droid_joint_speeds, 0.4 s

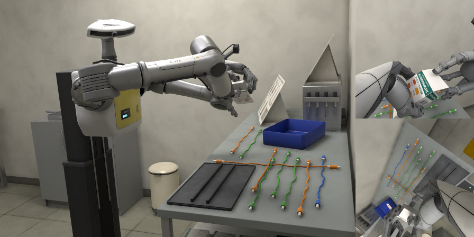R joints 83 72 -70 93 -49 60 -57, 623 -110 382, 8 99 -15, 13 -16 -98, 63, tips 15 28 134, 25 64 135, 5 150 123, -11 65 131. L joints 67 27 -39 124 34 -101 91, 620 -39 353, 20 -47 -86, -98 -9 -18, 63, tips 12 -10 134, 26 -89 136, 8 -89 135, -11 -46 60. Torso joints 732. Base. Camera 945 -1412 563, -38 90 -21, 92 37 -7

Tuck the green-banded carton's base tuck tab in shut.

[0.30, -0.10, -0.17, -0.02, -0.32, 0.19, 0.31, 0.40, 0.000, 0.000, 0.000, 0.000, 0.000, 0.000, 0.000, 0.000, 0.000, 0.000, 0.000, 0.000, 0.00, 0.00, 0.00, 0.00, 0.00, 0.00, 0.00, 0.54, 0.000, 0.000, 0.000, 0.000, 0.000, 0.000, 0.000, 0.000, 0.000, 0.000, 0.000, 0.000, 0.000, 0.000, 0.000, 0.000]
